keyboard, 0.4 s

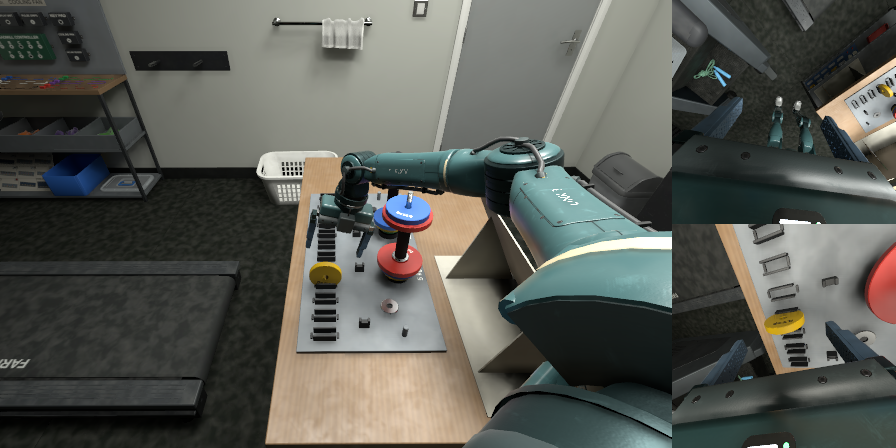R -3 522 566, -24 97 -4, 97 24 -1, 110. L -451 161 225, 0 100 0, 81 0 59, 110. Base. Head -36 39. Camera 657, 0 63 78, 100 0 0

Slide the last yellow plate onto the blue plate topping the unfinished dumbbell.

R> a2 f6 w2 k2 q1 j1
